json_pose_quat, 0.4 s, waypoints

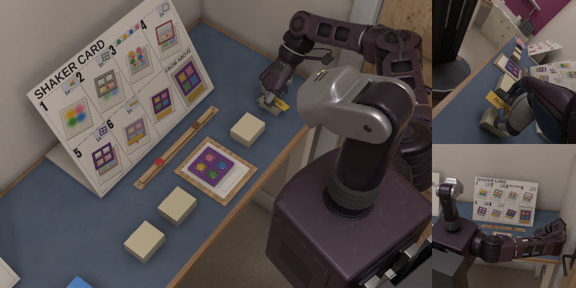R 479 -288 51, 0 3 -100, -17 99 2, 7, tips 15 25 91, 15 53 92, 5 37 57, -8 35 50, -18 34 46. Base. Camera -141 367 1150, 45 -34 -82, -60 -80 0
{"arm": {"position": [0.479, -0.288, 0.051], "rotation": [0.003, -0.084, 0.996, 0.013], "gripper": 0.007, "thumb": [0.015, 0.025, 0.091], "index": [0.015, 0.053, 0.092], "middle": [0.005, 0.037, 0.057], "ring": [-0.008, 0.035, 0.050], "little": [-0.018, 0.034, 0.046]}, "base": [0.000, 0.000, 0.000]}

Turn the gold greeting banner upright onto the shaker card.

{"arm": {"position": [0.460, -0.247, 0.050], "rotation": [0.016, 0.049, 0.998, 0.032], "gripper": 0.000, "thumb": [0.015, 0.028, 0.089], "index": [0.015, 0.051, 0.091], "middle": [0.005, 0.037, 0.056], "ring": [-0.008, 0.035, 0.051], "little": [-0.017, 0.034, 0.046]}}
